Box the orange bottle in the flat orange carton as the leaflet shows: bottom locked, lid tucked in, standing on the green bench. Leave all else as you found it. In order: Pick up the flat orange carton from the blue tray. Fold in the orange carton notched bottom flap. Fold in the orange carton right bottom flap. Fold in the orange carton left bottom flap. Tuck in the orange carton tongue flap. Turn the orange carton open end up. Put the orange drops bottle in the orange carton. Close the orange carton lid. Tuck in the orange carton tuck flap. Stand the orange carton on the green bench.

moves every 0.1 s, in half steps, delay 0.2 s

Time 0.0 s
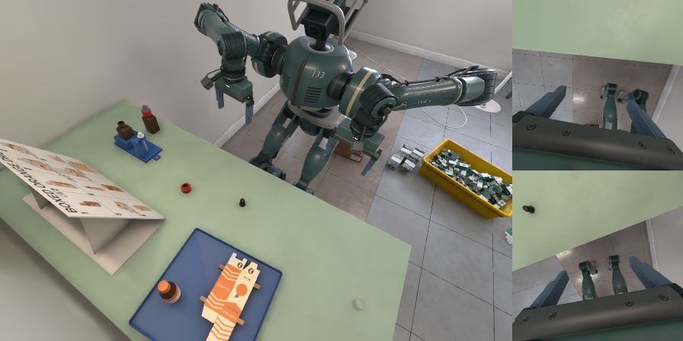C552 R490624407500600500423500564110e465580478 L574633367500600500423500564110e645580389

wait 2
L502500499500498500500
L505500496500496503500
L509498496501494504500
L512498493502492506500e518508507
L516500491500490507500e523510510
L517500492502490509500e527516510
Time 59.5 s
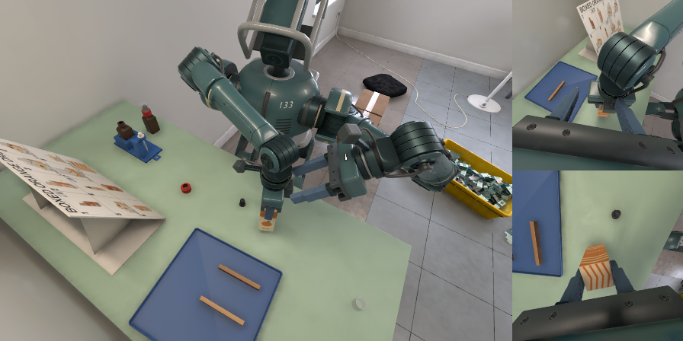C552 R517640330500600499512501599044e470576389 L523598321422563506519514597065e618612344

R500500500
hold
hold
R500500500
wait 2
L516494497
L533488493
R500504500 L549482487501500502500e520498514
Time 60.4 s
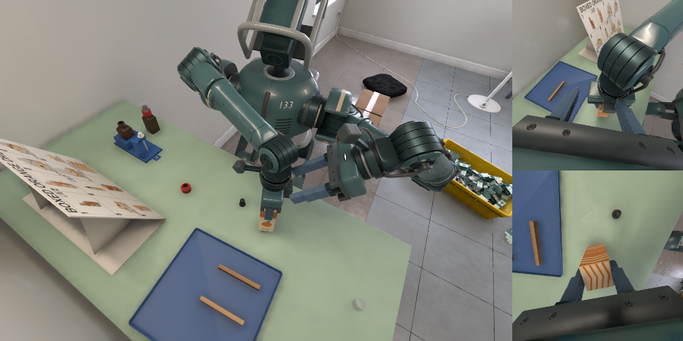C552 R517641330500600499512501599044e470576389 L523598322422563506519514597065e618612344

R500508500 L556480485e523496517
R500508500 L559478486e521492518
R500508500 L557480487e515494514
R500508500 L551482489e509498507
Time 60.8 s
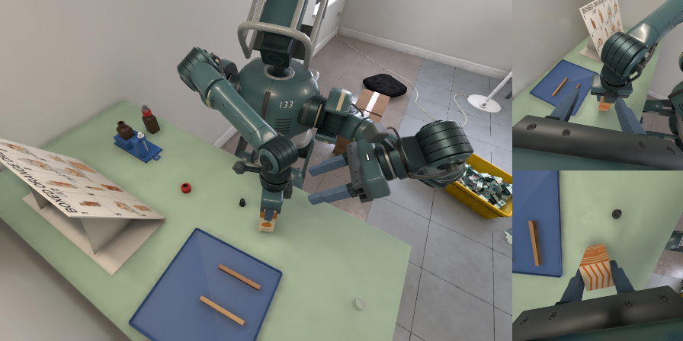C552 R517641330500600499512501599044e470576389 L531595319422562506519514597065e622612347

R500508500e495508493 L539486491
Re494508494 L521494495
R500502500
hold
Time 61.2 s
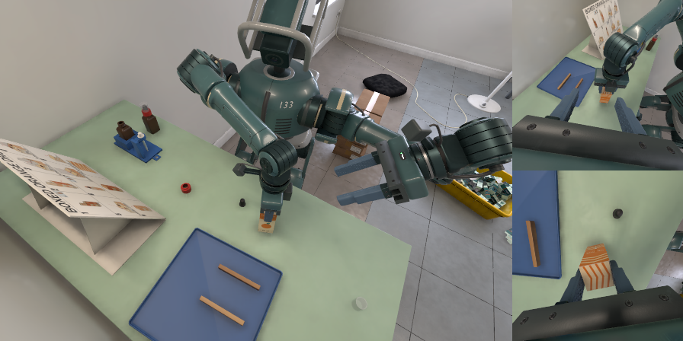C552 R517643330500600499512501599044e469577388 L544591316422562506519514597065e624611349

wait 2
R500502500
R500506500
R500510500
R500510500
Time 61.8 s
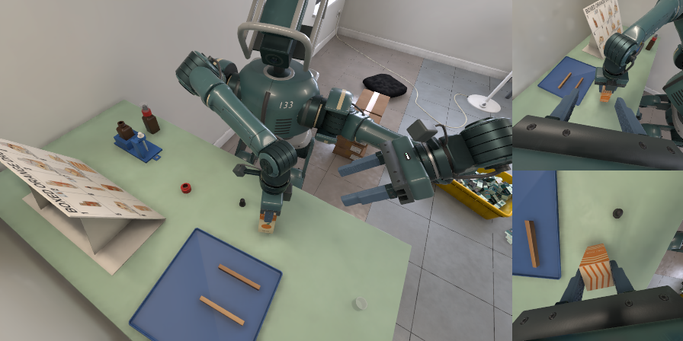C552 R517644330500600499512501599044e469578388 L545590316422562506519514597065e625611349

R500508500
R500508500
R500500500
hold
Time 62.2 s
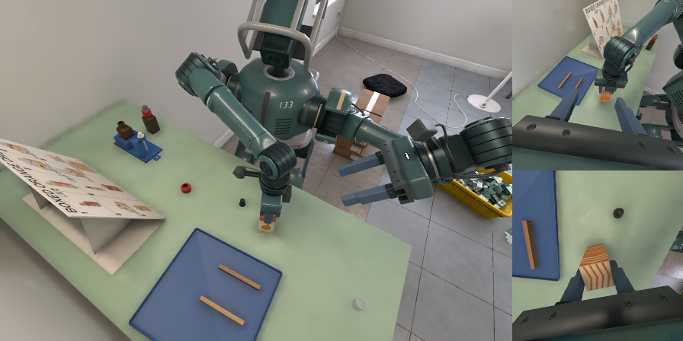C552 R517646330500600499512501599044e469578388 L545590316422562506519514597065e625611349

hold
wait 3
R500500500502500499518
hold
hold
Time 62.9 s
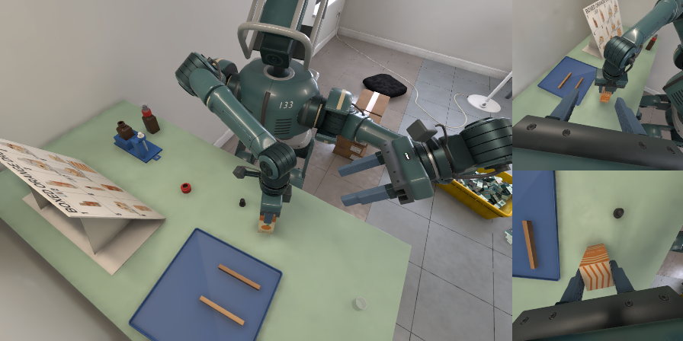C552 R517646330500600499512501599044e469578388 L545590316422562506519514597065e625611349

hold
R500492500500500500504
R500476500
R500458500
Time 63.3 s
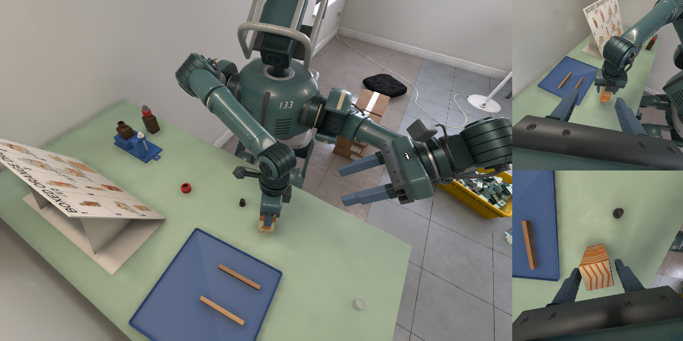C552 R517646330501600500512500599062e469579387 L545590316422562506519514597065e625611349

R500442500
R500430500
R500422500
R500424500
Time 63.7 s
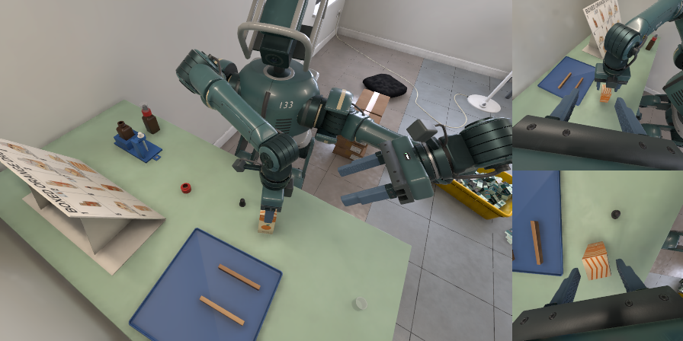C552 R517637330501600500512500599066e469577389 L545590316422562506519514597065e625611349

R500430500
R500452500
R501480502
hold
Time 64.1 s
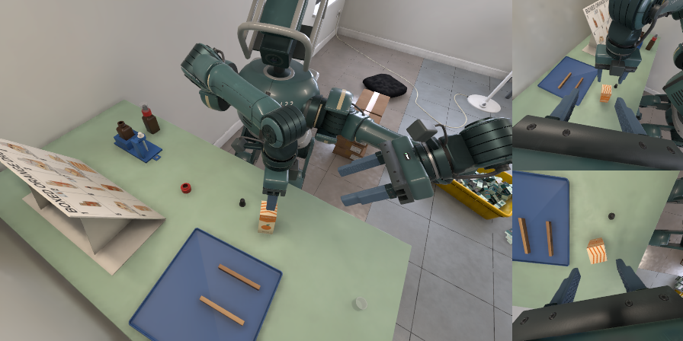C552 R517621330501600500512500599066e473574391 L545590316422562506519514597065e625611349

hold
hold
hold
hold
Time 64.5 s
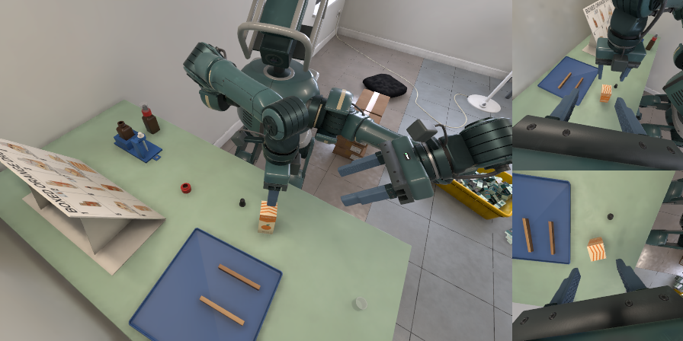C552 R517618330501600500512500599066e473574391 L545590316422562506519514597065e625611349

hold
hold
hold
hold
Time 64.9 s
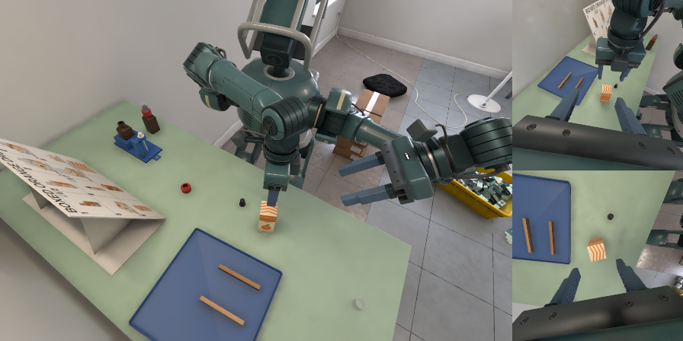C552 R517618330501600500512500599066e473574391 L545590316422562506519514597065e625611349

hold
hold
hold
hold
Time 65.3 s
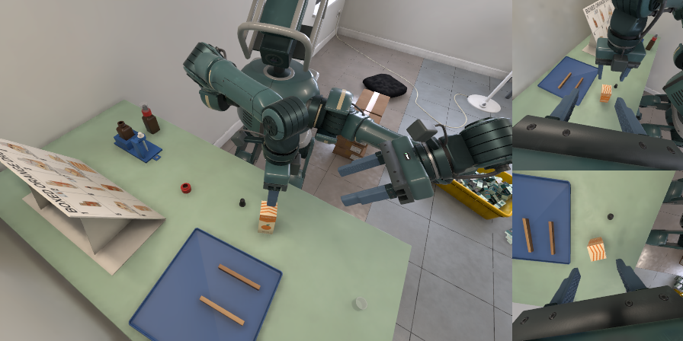C552 R517618330501600500512500599066e473574391 L545590316422562506519514597065e625611349

done
